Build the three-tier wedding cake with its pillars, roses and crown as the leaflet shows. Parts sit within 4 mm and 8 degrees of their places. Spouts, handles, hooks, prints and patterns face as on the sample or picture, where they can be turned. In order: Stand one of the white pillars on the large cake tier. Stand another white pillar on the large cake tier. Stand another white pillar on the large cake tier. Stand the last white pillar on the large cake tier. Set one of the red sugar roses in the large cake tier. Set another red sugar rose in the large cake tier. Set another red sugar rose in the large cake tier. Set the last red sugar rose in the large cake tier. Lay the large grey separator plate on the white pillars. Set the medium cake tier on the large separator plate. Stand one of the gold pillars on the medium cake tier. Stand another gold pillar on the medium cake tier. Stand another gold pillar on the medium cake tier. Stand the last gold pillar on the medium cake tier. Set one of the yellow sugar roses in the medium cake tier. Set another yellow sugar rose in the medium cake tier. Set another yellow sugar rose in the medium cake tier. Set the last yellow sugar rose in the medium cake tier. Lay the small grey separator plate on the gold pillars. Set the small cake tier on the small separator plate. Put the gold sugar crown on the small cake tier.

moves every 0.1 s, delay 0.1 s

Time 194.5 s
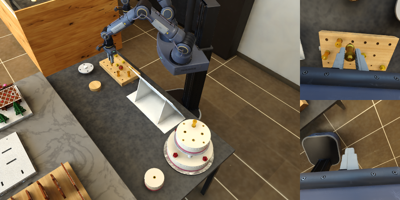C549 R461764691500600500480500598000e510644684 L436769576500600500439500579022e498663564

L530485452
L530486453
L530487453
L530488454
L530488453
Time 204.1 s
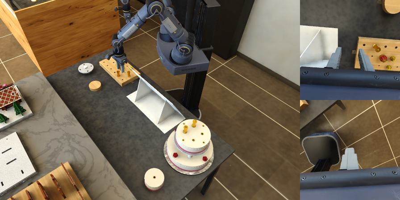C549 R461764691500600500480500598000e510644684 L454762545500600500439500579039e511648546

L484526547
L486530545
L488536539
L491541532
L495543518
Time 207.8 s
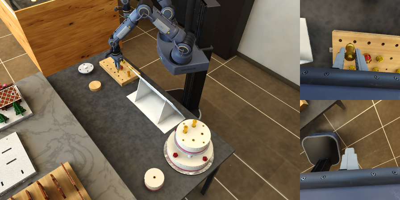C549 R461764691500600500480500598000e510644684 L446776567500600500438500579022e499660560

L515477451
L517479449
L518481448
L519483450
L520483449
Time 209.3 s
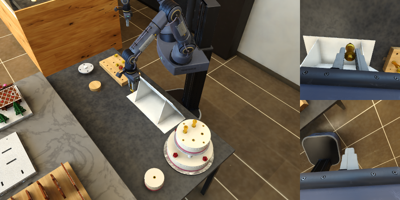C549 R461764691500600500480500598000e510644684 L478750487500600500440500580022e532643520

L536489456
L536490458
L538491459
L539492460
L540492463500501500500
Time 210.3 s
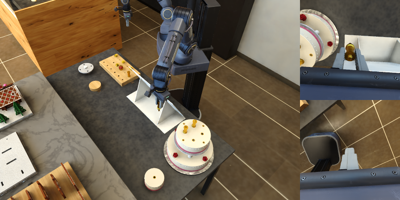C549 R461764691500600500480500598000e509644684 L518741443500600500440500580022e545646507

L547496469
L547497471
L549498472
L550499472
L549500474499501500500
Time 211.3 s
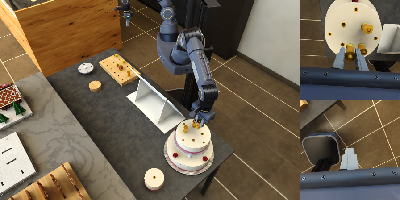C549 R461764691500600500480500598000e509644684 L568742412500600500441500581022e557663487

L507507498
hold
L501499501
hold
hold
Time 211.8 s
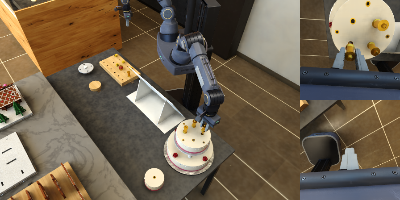C549 R461764690500600500480500598000e509644684 L572746410500600500441500581022e558666484

hold
hold
L500498502
hold
L501499502
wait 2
L501502501
L501506502
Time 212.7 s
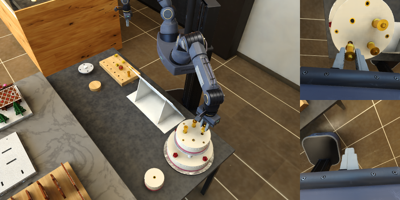C549 R461764690500600500480500598000e509644684 L572746410500600500441500581022e558666485

L501511502
L501514501
L501516501
L500517501
L500516501
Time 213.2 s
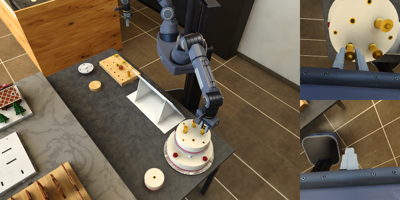C549 R461764691500600500480500598000e509644684 L572751411500600500441500581022e558668483

L500513501
L500509501
hold
hold
L501503501501500500513
L501501501501500500517
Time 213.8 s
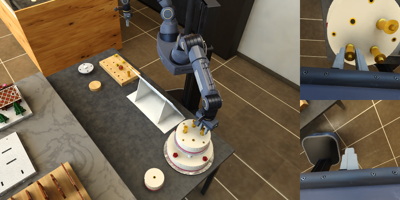C549 R461764691500600500480500598000e509644684 L572755411500600500441501581022e558669483

L501500501
hold
hold
L500498501
L500491501
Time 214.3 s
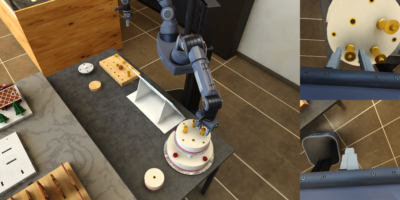C549 R461763690500600500480500598000e509644684 L572755410500600500441500581039e558669482

L500482501
L501473501
L498468502
L486469505e492487510
L472473509e486483514
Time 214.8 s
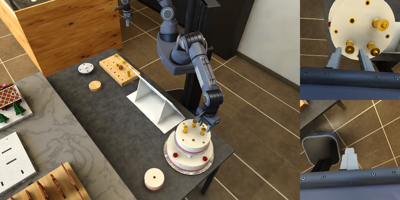C549 R461763690500600500480500598000e509644684 L572745411500600500441500581039e558666485

L459479514e483481517
L452483518
L449487520
L450489521
L451491523
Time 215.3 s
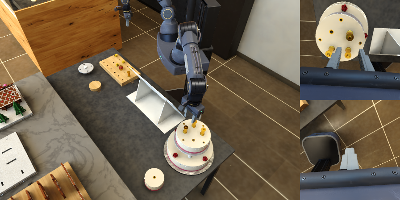C549 R461764691500600500480500598000e509644684 L550735418501600500441500581039e550656494

L451492525500499501500
L450493527
L452494528
L454496529
L454496532
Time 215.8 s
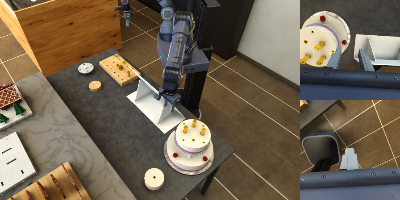C549 R461764691500600500480500598000e509644684 L524731432500600500440500580039e545648504

L456496534
L457497536
L458498538
L461499539
L463499542
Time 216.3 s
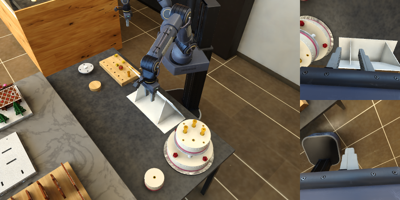C549 R461764691500600500480500598000e509644684 L500730451500600500440500580039e542644512

L464500544500499500500
L467501545
L469502546
L472502548
L475503549
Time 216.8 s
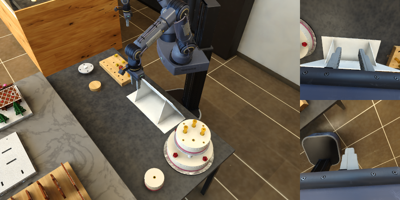C549 R461764691500600500480500598000e509644684 L482730475500600500440500580039e540641519

L477504551
L479504551
L482505552
L484506552
L487507553
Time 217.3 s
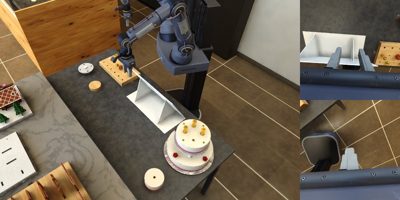C549 R461764691500600500480500598000e509644684 L470733503500600500440500580039e537639526

L489508554501499500500
L491509554e489499519
L493510554
L495511554
L497513553500500500500
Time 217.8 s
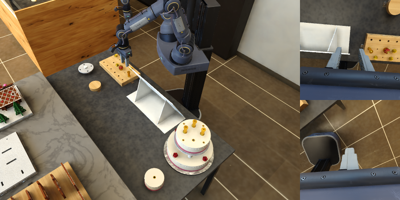C549 R461764691500600500480500598000e510644684 L465737532500600500439500579039e532638535

L498515554
L500518553
L501521550
L502526547
L503534539
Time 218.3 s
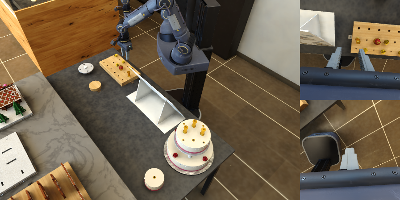C549 R461764691500600500480500598000e510644684 L464747560500600500439501579039e525640547

L503540526
L502548514
L501553504
L501555499
L501554498
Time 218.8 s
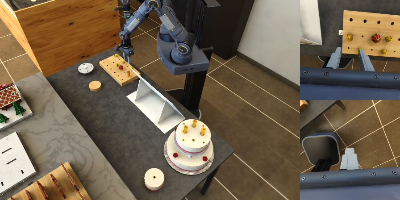C549 R461764691500600500480500598000e510644684 L465770573501600500439501579039e510649559

L501549499
L501542499
L501531499
L501520500
L501510500
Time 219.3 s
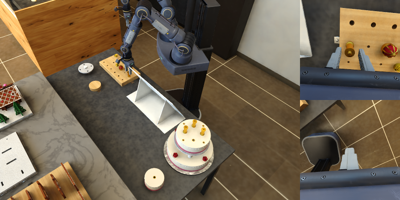C549 R461764691500600500480500598000e510644684 L465794573501600500439500579039e496664563

hold
hold
L501499499
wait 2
L501500499
L502500498
hold
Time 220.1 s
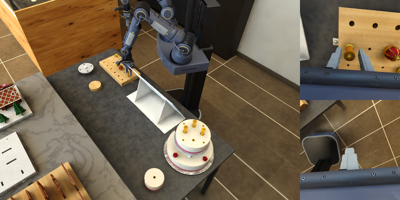C549 R461764691500600500480500598000e510644684 L465797573500600500439500579039e495666564

hold
hold
L500499499500500500461
hold
hold
hold
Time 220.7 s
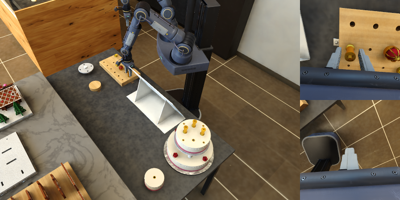C549 R461764691500600500480500598000e510644684 L465797573500600500439500579039e495666563

hold
hold
hold
hold
L501496500
L501488500
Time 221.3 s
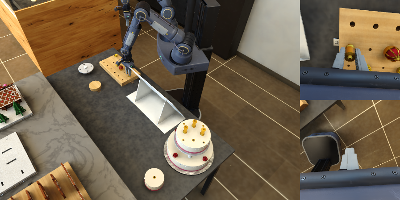C549 R461764691500600500480500598000e510644684 L465797573500600500439500579022e495666563

L501479500
L501472500
L501467499
L501461498
L500456491
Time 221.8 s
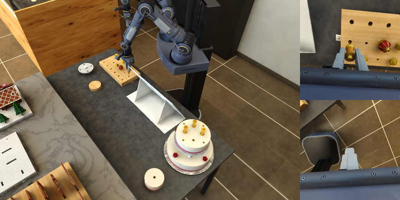C549 R461764691500600500480500598000e510644684 L465784573500600500439500579022e501658562

L498455480
L497457468
L496462460
L497468454
L498473452
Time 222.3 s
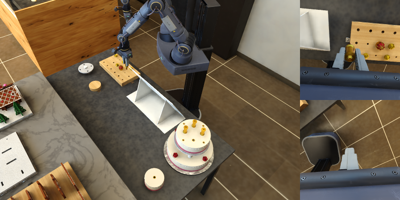C549 R461764691500600500480500598000e510644684 L463762558500600500439500579022e514646550

L499476449
L500479448
L501481448
L502482448
L505484447
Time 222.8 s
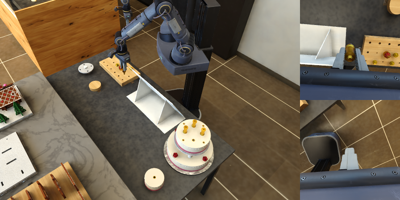C549 R461764691500600500480500598000e510644684 L461750531500600500439500579022e522643536

L507485447
L509486446500501500500
L511487447
L513489448
L515489447
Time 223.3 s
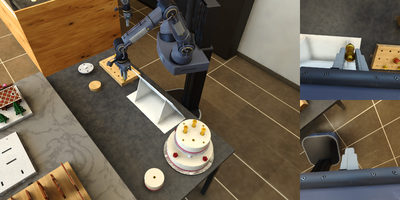C549 R461764691500600500480500598000e510644684 L465743503500600501440500580022e528643526

L517489447
L519491450
L522492450
L525493451
L528493452
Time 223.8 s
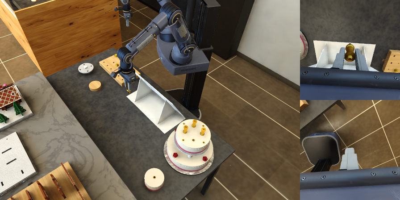C549 R461764691500600500480500598000e510644684 L474738475500600501440500580022e531646517

L530494453
L532495455
L534495457499501500500
L536496458
L538497459
